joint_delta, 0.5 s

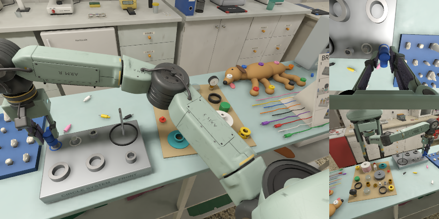R joints -16 106 -84 68 -78 102 -99, 610 475 110, 0 0 -100, -7 100 0, 27. Torso joints 618. Base. Camera 192 255 558, 68 -24 -69, -28 -96 5

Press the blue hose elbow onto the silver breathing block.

R504491495510495490504489
